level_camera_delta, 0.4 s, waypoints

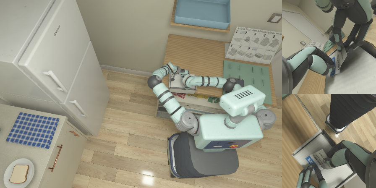R 351 1262 719, 8 56 82, 5 82 -57, 0, tips 12 34 104, 17 41 104, 3 40 105. L 356 1279 779, 34 94 3, -94 34 -9, 0, tips 13 -31 102, 17 -42 104, 4 -41 104. Base. Camera 2250, -1 90 44, 100 1 0

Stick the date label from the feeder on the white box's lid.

R500500500500500500500t501530483i498481489m502484488 L496501501500500500500t500498500i500502499m500502500 B500500500
